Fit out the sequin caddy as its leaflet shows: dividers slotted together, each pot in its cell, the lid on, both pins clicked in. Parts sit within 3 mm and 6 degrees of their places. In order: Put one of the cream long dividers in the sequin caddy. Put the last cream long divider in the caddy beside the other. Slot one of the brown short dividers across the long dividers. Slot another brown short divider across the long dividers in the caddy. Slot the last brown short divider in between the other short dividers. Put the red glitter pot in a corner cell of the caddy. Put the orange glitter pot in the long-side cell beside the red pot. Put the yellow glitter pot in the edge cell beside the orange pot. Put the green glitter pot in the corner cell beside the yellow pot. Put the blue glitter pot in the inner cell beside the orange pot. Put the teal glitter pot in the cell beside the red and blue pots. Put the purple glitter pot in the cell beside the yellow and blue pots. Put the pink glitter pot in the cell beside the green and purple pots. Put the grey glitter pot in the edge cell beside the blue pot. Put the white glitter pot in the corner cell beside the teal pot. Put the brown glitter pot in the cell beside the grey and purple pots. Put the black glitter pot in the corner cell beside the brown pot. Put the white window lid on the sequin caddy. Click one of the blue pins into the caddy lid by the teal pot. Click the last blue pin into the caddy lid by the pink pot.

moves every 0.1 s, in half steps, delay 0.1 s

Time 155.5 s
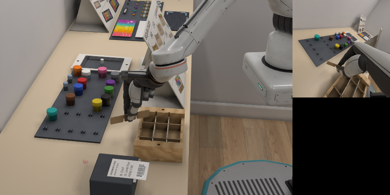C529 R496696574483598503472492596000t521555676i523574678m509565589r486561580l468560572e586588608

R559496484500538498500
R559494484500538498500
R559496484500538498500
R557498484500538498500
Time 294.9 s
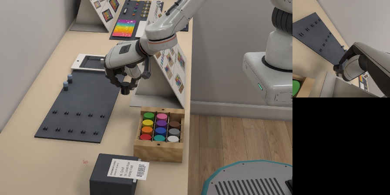C529 R491692614507589544404495526012t522542676i522588678m510562590r486559581l469559573e589573628

R585488433500468496500
R585490433500470496500
R585490433500470498500
R585488433500468498500
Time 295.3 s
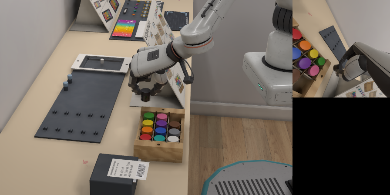C529 R509690599496589546400495502013t522542676i522589678m509564589r485560580l469559573e603566628

R586488435500468496500
R580492439500470496500
R562500452498478498500
R543508466498484498500
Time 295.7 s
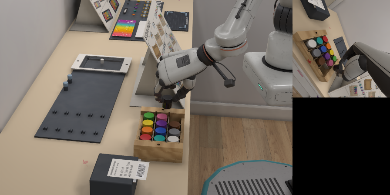C529 R526688584485588545403495478013t522542676i522589678m509564589r485560580l469559573e614562630

R521510483
R506508496
R500506500
hold
